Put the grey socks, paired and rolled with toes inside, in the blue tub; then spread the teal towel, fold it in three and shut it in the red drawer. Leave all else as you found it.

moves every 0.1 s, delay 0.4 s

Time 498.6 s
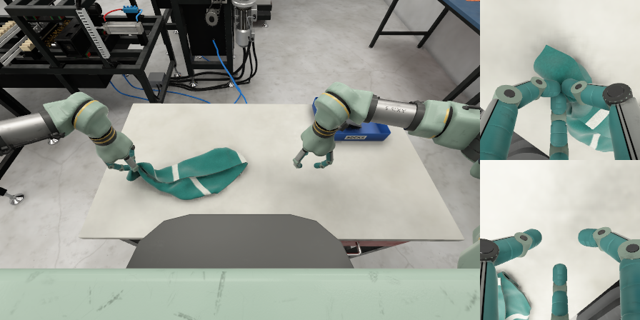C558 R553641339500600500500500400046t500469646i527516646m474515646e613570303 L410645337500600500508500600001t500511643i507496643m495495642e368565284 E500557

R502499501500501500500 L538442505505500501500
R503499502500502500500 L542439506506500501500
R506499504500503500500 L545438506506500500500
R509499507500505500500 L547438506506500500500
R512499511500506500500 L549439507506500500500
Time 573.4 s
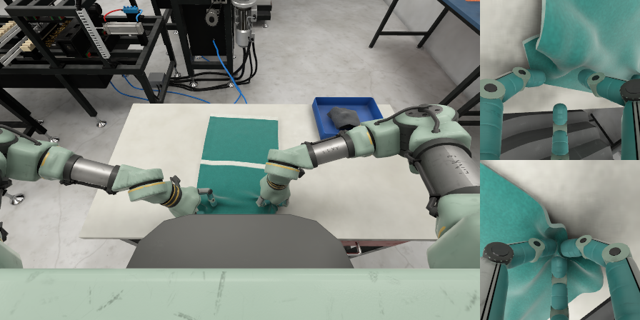C558 R524665314500600500499500400005t500488642i509504641m491505641e589579316 L474661303549587501543475587043t500531647i525488646m474485647e384575301 E500557

R501502498i478487484m522487484 L500502489i510489503
Rt500518489 L500502491i511489503
Li511489503
R501501499 L499503495499500500500
Li511488504
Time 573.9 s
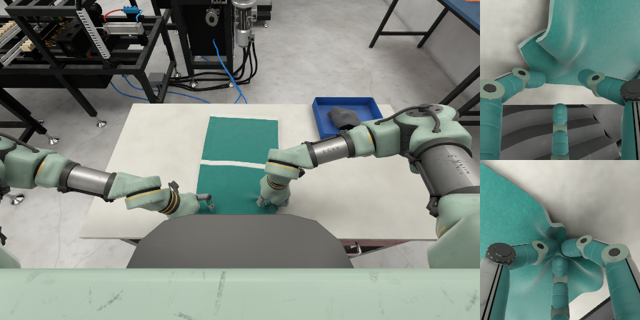C558 R524665314500600500499500400005t500489643i509505642m491505642e589579316 L473661298549587501543475587043t500531647i524487645m474485647e382578298 E500557

L499503496i512488504
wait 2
R500498498 L499501497i513487504
R500494498 L499497497e497502496
R499485497 L498491497e495500494
R499476496t500519489 L497486497i513489503e493496494
R498467495 L494481499
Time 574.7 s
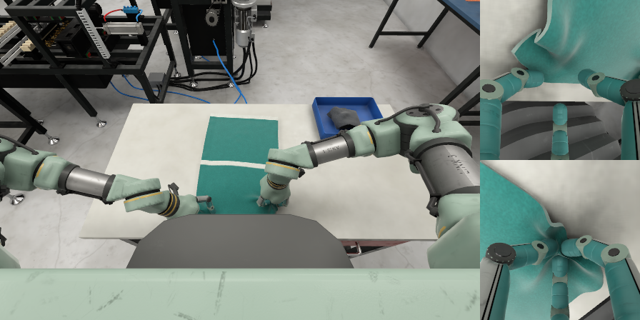C558 R524665314500600500499500400005t500488643i509505642m491505642e589579316 L473661297549587501544475586044t500531647i525486646m474485647e382578298 E500557

R498461493m523487483 L492479501i507495500
R498459492i477487483 L489479503i499503499
R498461492 L489481503i491509498
R499468493t500520488 L490485503i490509498
R499476494 L493489502i492507498
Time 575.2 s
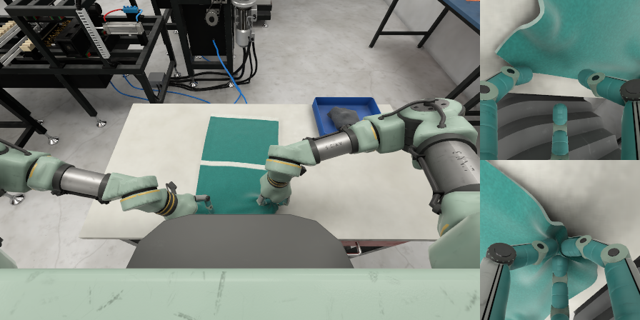C558 R524659313500600500499500400005t500488643i509505642m491505642e590576317 L473658296549587500543476587054t500531647i536475650m474485647e380577296 E500557

L496493500
R500492498m523486482
hold
hold
hold
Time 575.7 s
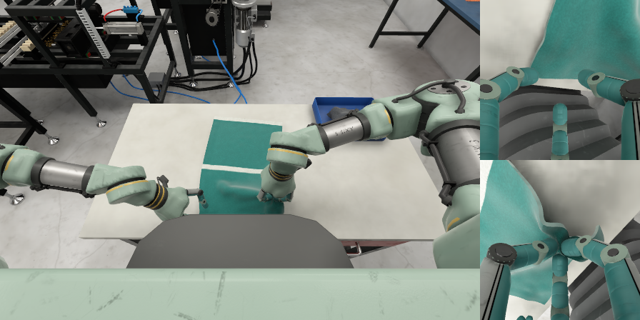C558 R523645311500600500499500400005t500489644i509505642m491505643e590567319 L468651298549587500543475587047t500531647i529483647m474485647e376571293 E500557

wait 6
R501503502 L502499498499498503500
R501507505 L504499498498494506500
R501513512 L506498499497489512500
R501518518 L508497499496483517500
R501520525 L510496500495479521500e543505541
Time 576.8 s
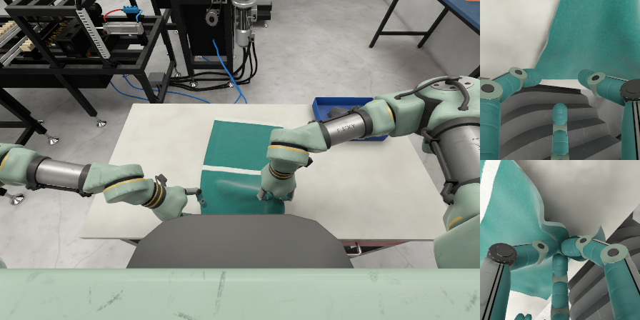C558 R523643311500600500499500400005t500489644i509505642m491505643e590566319 L468650298549587500543475587046t500531647i527484647m474485647e375570293 E500557

R500522528 L511496499495477523500e553503546
R501522528 L512496500495476524500e559501547
R501523526501500500500 L511496499495477524500e561499543
R502524522 L509496499495480521500e554498534
R501524518t500519488m523487482 L507497499496485516500
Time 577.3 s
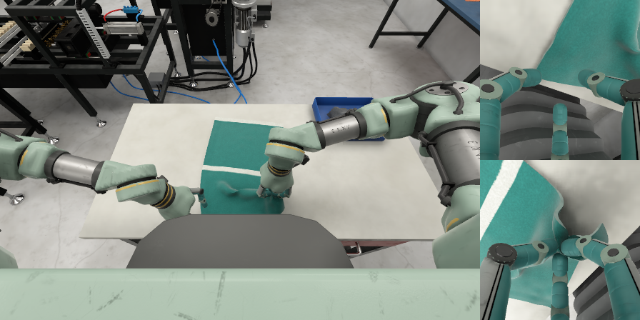C558 R523648315500600500499500400005t500489644i509505642m491505643e590569319 L469650298537593502534484593046t500531647i527484647m474485647e383573301 E500557

R502520513t500511493i485492490m515491490 L504498499497490510500
R501515509t500494500i503502500m497502500
R502509504t500482503i516509504m484509504
R502504500t500480503i519511504m481511504
R503501498i519511504m481511504
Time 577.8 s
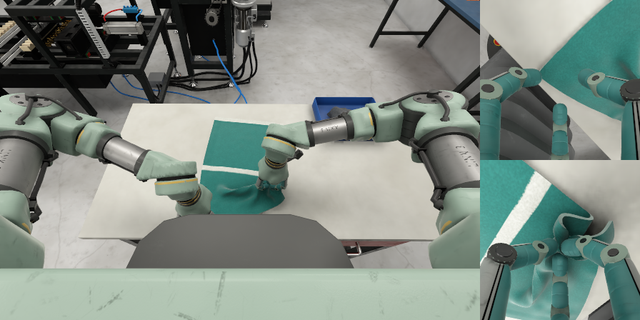C558 R523657325500600500499500400005t500489644i509505642m491505643e588574318 L472649298507600502507498600046t500531647i527484647m474485647e405573316 E500557

R503500497t500495500i515509502m485508502
R503501496i513507502m488507502
R504500496t500501500i510506502m491505501
R503496495
R503491494i504502501
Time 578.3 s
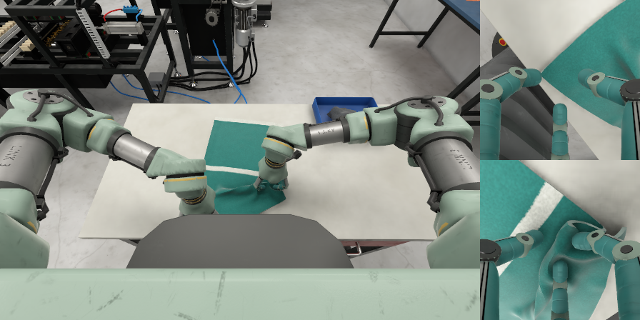C558 R524662329500600500500500400039t500469647i523513645m478513646e588576317 L472649298500600500500500600046t500531647i527484647m474485647e408573318 E500557

R503483489i502501500m497502501
R503475483i499499500m499500501
R503470474i495497499m503498500
R503470468i494496499m506497499e508482501
R502475469i495497499m506497499
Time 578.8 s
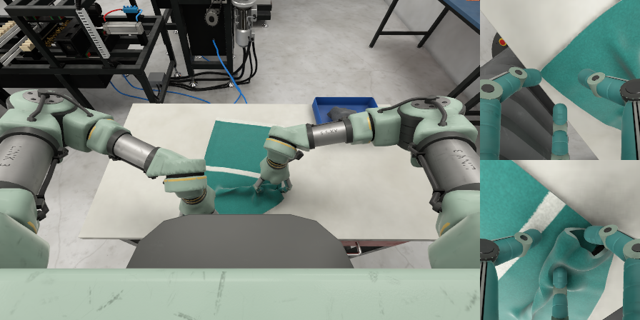C558 R525662328500600500499500400054t500469646i533519647m469518646e589575317 L472649298500600500501500600046t500531647i527484647m474485647e408573318 E500557

R502482474i497498500m504498500
R501489483i498499500
R501494491
hold
hold
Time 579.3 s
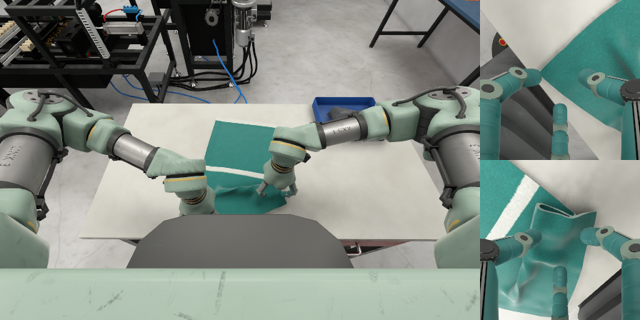C558 R526652319500600501499501400049t500469646i529517646m471517646e592569317 L472649298500600500501500600046t500531647i527484647m474485647e408573318 E500557

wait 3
R499499499
hold
hold
R500500498501497503500 L503501498
R501501497502493507500 L507503497
R502503496503487512500 L509504497
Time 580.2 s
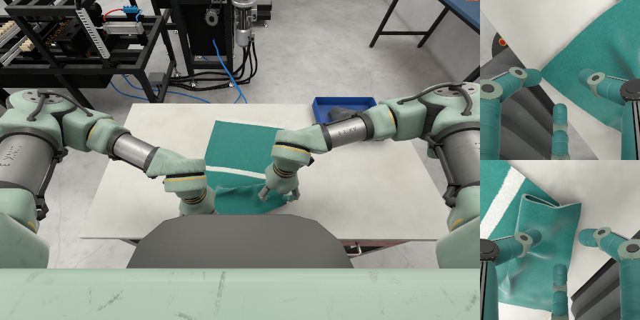C558 R526649315500600500499500400046t500469646i527516646m473516647e593568317 L472649298500600500501500600046t500531647i527484647m474485647e408572318 E500557

R504504495504482517500 L508503497
R504506495506479521500
R504506495506478523500 L503500498
R504507495507477524500
R503508495506477523500
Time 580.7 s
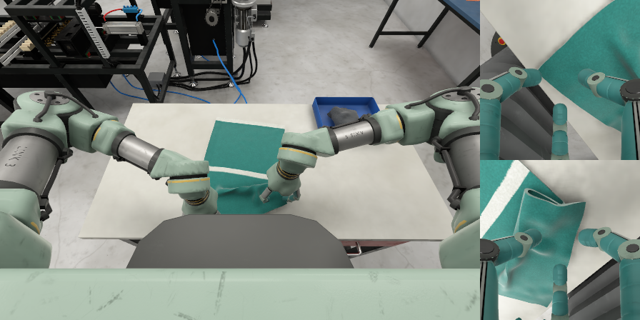C558 R526650314494600502506502400046t500469646i527516646m473516647e597569315 L474650298500600500501500600046t500531647i527484647m474485647e410574318 E500557

R503511496506481520500
R501514498505485516500 L499499499
R500518499503491510500
R498520499e498509498
R498517498
